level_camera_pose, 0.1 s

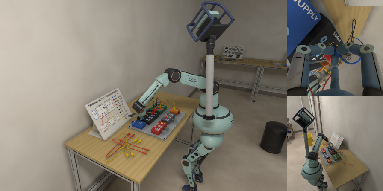R -16 752 1376, 9 63 77, 6 -78 63, 9, tips 0 -11 132, 12 5 132, -12 6 132. Base. Camera 1661, 0 39 92, 100 0 0
R496688594509563577506422563009t500500500i500500500m500500500 B500500500

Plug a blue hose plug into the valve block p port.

R496688594509564577506423563000t500501500i488499492m511499493
